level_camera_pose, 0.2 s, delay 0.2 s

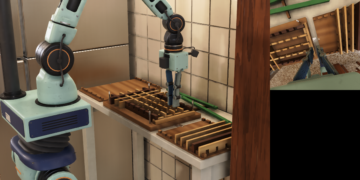R 126 493 1474, 0 100 1, 54 1 -84, 16. Base. Camera 590, -1 29 96, 100 3 0
R531623619500600501554501416016 B500500500

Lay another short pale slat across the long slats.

R544627599501600500554500416016
